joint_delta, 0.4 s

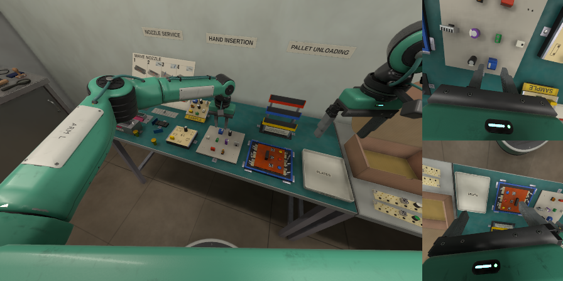R joints 112 73 -89 124 -72 104 -127, 429 -353 270, 0 0 -100, 0 100 0, 110. L joints 92 4 -104 63 99 -79 41, 684 -42 63, -1 0 -100, 29 96 0, 37. Torso joints 472. Camera 134 -2 562, 67 1 -74, 1 -100 0

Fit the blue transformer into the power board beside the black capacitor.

R499501499501499499500500 L487499504499483505509500 T501
